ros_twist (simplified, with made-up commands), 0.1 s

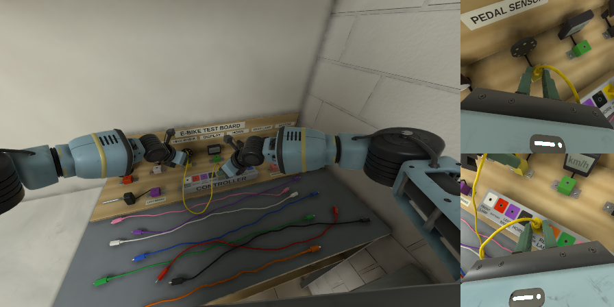R 573 -1 65, 38 49 -78, 79 -61 0, 21. L 660 159 55, 55 -30 -78, -47 -88 0, 21. Base. Head -4 40. Camera 135 -6 523, 76 -5 -64, -7 -100 0

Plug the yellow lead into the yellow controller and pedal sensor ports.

right_twist: {linear: {x: -0.012, y: -0.007, z: 0.085}, angular: {x: -0.10, y: 0.01, z: 0.08}}
right_gripper: {position: 0.027}
left_twist: {linear: {x: -0.013, y: 0.001, z: 0.097}, angular: {x: 0.09, y: 0.08, z: 0.00}}
left_gripper: {position: 0.027}
cmd_vel: {linear: {x: 0.000, y: 0.000}, angular: {z: 0.00}}
head: {pan: 0.00, tilt: 0.00}
